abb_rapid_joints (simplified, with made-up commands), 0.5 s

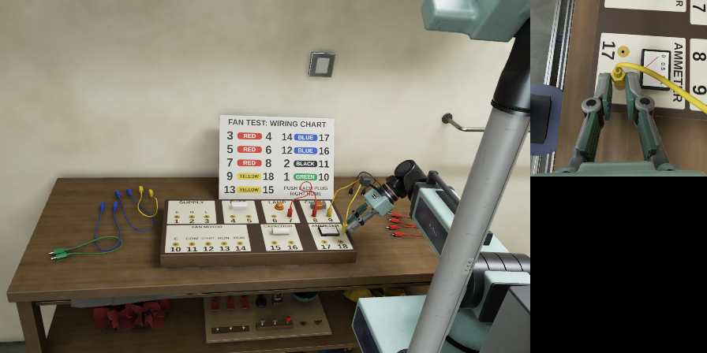R joints 6 87 2 12 44 -96 -101, 504 113 110, -7 70 -71, 99 10 0, 14. Torso joints 647. Base. Camera -566 606 884, 86 -18 -49, -15 -98 9
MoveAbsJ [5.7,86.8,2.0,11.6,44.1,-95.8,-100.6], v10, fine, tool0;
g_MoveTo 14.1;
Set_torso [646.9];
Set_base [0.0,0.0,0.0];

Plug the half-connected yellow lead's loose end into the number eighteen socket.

MoveAbsJ [5.4,86.2,2.3,11.5,44.0,-95.3,-100.9], v20, fine, tool0;
g_MoveTo 0.2;
Set_base [0.0,-0.2,0.0];
